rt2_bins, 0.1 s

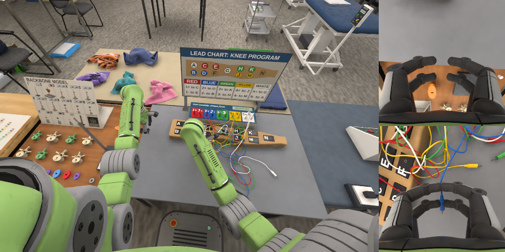R 458 -27 842, 21 -23 -95, -90 -42 -10, 0, tips 18 -6 130, 18 5 130, -18 10 129, -18 -10 129. L 552 302 845, 0 0 -100, -100 -6 0, 19, tips 18 17 130, 18 -18 131, -18 -18 131, -18 18 131. Base. Camera 106 9 1543, 57 6 -82, 11 -99 0

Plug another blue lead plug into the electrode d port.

0 135 132 133 116 106 135 255 128 128 128 128 128 128 128 128 128 128 128 128 128 128 128 128 128 128 217 128 128 128 128 128 128 128 128 128 128 128 128 128 128 128
